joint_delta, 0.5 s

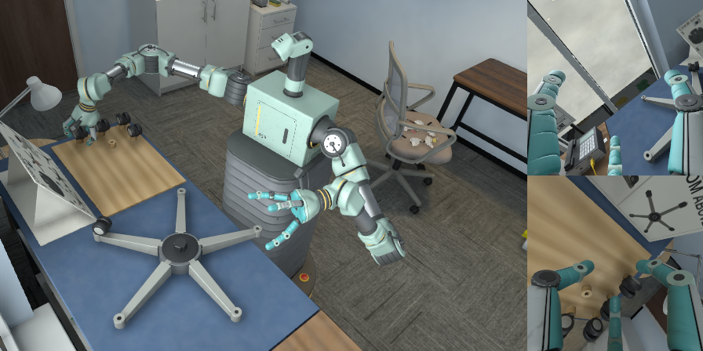R joints 103 76 -105 87 106 -102 135, 460 -615 141, 10 -30 -95, -4 -95 30, 68, tips 0 -42 146, 36 21 147, -37 21 146. L joints 25 54 7 144 -143 71 -85, 477 248 367, 88 -47 -8, -47 -88 -4, 142, tips 0 82 147, 71 -41 147, -71 -41 147. Torso joints 338. Base. Camera 1128 633 1172, -64 -40 -66, -62 78 12

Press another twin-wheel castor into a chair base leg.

R496501452334491496416499t500500500i500500500m500500500 L501500500500500500500500m500500500 B500500500
